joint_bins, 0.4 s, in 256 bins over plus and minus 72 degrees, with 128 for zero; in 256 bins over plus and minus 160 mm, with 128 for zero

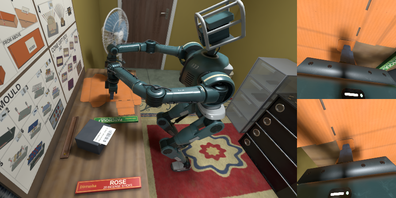R joints 87 24 -84 55 83 -85 21, 634 -193 20, 12 3 -99, -17 99 1, 0. L joints 87 11 -86 60 79 -89 60, 591 57 19, 12 2 -99, -18 98 0, 0. Torso joints 258. Base. Camera 463 786 634, -11 -76 -64, -99 5 11

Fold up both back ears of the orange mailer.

127 143 129 148 127 127 141 1 128 123 129 127 128 128 125 1 128 128 128 128
